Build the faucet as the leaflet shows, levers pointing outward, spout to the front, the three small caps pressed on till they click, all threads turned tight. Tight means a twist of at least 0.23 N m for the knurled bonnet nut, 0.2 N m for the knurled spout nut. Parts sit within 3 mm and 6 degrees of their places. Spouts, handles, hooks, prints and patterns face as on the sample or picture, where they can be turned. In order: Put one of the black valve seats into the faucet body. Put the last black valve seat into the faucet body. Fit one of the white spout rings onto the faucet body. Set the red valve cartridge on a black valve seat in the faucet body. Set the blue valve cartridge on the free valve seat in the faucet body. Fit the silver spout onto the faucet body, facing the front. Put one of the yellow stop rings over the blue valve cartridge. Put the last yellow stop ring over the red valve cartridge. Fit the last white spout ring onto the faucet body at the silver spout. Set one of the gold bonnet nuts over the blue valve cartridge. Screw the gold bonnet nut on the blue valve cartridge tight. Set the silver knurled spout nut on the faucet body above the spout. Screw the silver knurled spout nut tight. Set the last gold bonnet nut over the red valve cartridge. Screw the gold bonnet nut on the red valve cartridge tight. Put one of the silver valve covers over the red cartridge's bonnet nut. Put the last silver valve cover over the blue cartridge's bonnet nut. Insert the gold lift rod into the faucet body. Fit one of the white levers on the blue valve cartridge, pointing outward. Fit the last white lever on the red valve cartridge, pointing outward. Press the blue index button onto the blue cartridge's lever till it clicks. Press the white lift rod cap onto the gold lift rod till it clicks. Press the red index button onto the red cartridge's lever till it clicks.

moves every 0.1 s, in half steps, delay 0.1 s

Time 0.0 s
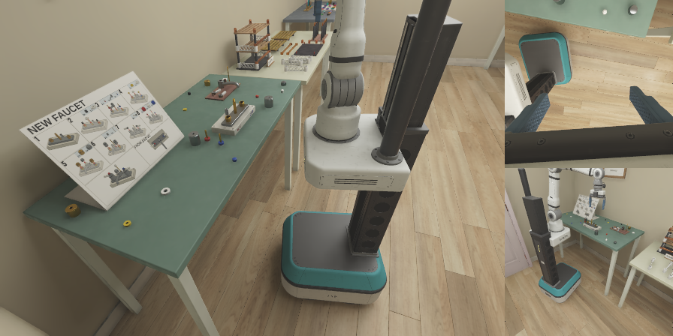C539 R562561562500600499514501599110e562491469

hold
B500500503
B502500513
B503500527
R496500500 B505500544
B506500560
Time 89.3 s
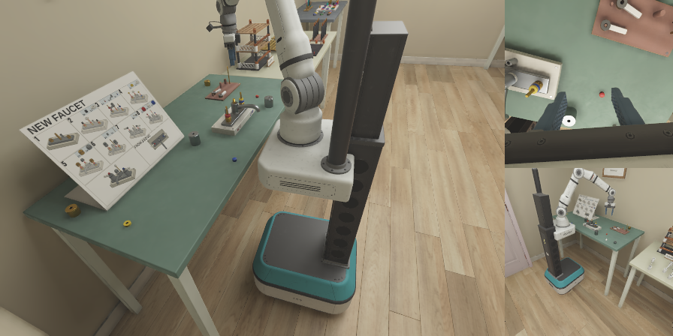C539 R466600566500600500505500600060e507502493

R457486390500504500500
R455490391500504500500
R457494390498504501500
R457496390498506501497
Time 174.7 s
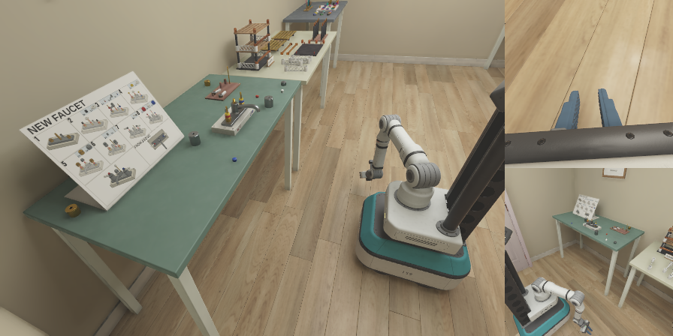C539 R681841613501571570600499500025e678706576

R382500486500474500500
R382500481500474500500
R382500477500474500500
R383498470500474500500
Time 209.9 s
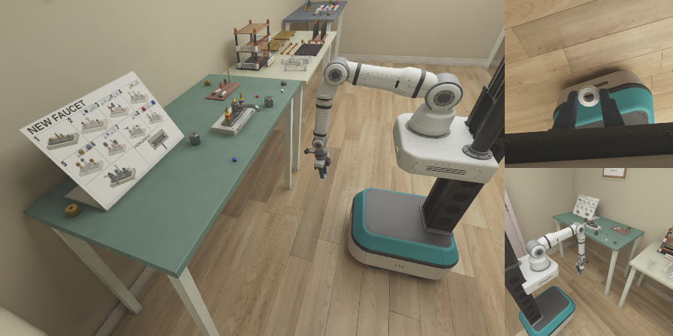C539 R581756527518598492555497583029e579604527

R500474500e500476500
R500460500e500460500
R500448500e500448500
R502446499e500446500
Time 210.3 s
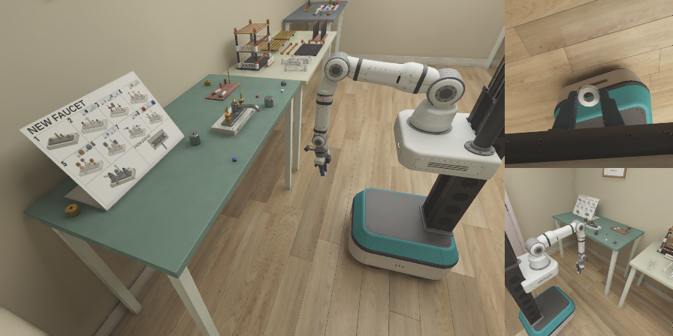C539 R581749527518598492555497583029e580599527

R502448499e500450500
R500452500e500452500
R500454500e500454500
R500454500e500454500
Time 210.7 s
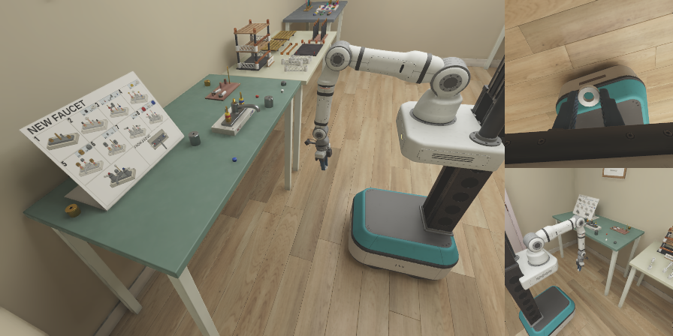C539 R581740527518598492555497583029e580589527

R502452499e500454500
R500456500e500456500
R500466500e498466501
R500482500
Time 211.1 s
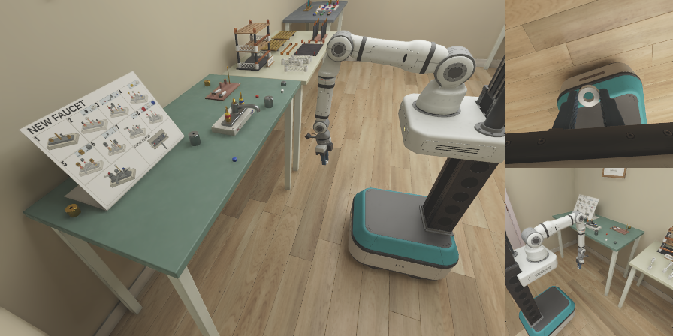C539 R581730526518598492555497583029e580579527

hold
hold
hold
hold
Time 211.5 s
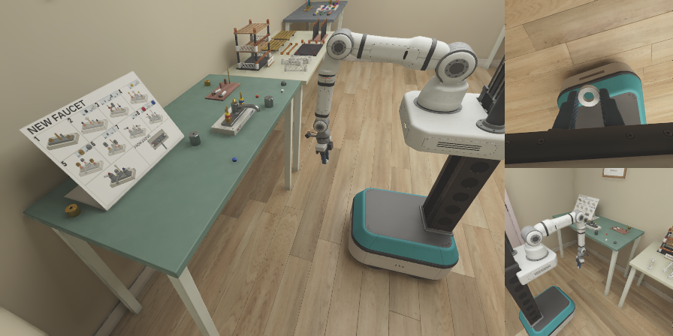C539 R581728526518598492555497583029e579577527

R495484509
R490468518501498502500
R484446527499498503500
R483428534499496503500
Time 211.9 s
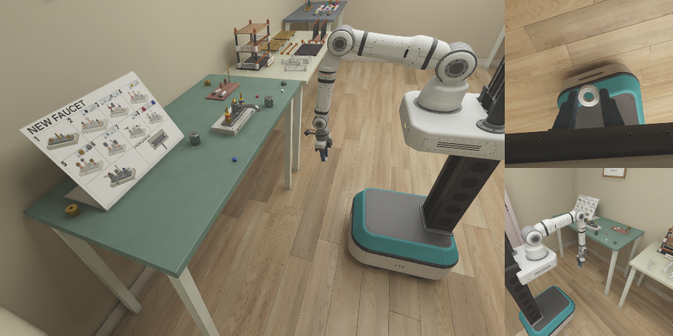C539 R580724529517598493555497584029e580574528

R480412542500496504500
R482404548500496504500
R487398548500496504500
R490396546500496504500
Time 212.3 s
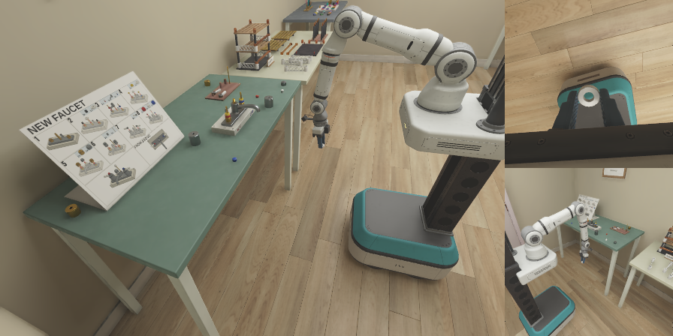C539 R576706538514599492552499585029e586559531

R497396543500496504500
R502396543502494504500
R507396541501494502500
R511394539501496502500
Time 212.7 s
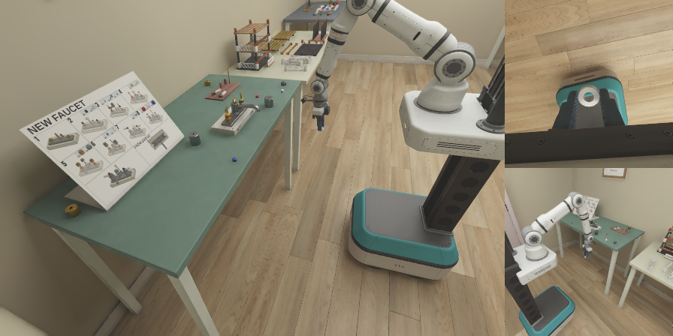C539 R575685547511599493549501587029e596541533

R516396536500496504500
R520396535502496504500
R527396531502494504500
R530394528502494504500
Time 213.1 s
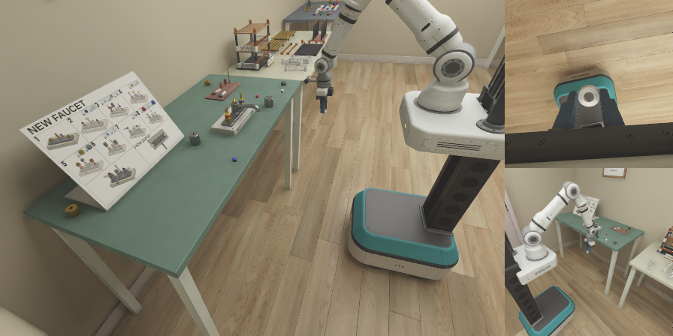C539 R578663554508599494547501589029e609525531

R536396526502496504500
R539398522502496504500
R545398517502494504500
R549400511502494504500
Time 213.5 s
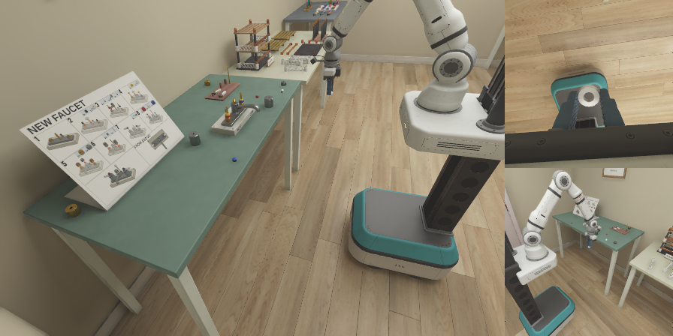C539 R584645559505600495544502590029e624510526

R552402507503494503500
R556404503503494503500
R559404500503494503500
R564408495503496503500
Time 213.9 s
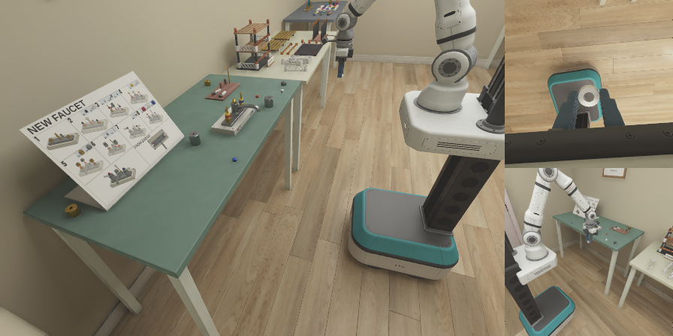C539 R596622561502600498539501592029e641499516

R559420491503496501500
R552432489503496501500
R540452491
R525468493500498500500
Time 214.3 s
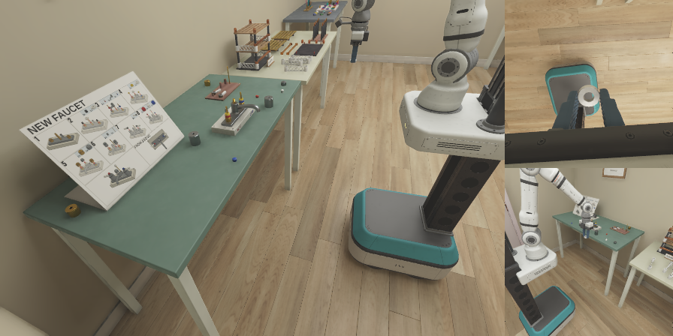C539 R608606559500600500536500593029e656492503

R512486497500498500500
R504496498
hold
hold
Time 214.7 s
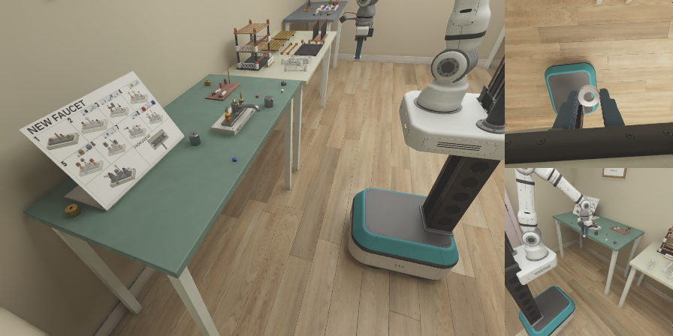C539 R610603558500600500535500594029e660491499

hold
B502500504
B505500511
B509500522
B512500534
